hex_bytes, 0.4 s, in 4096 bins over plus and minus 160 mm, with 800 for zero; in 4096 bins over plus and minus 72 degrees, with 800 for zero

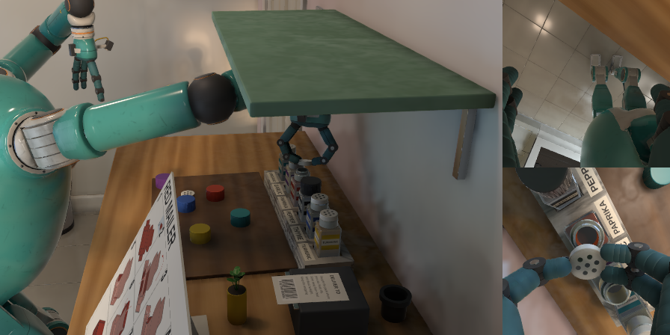R 122 492 1157, -8 97 -22, -95 -1 32, 25, tips 0 -22 129, 12 20 131, -12 20 131. L -451 422 1524, 0 100 1, 61 1 -79, 126, tips 0 75 145, 12 -74 147, -12 -74 147. Base. Camera 617, 0 40 92, 100 0 0

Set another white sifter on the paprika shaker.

8DC80C8587FB7807FCEC1800800800800800800800800800800800800800800800000800800800800800800800800800800800800
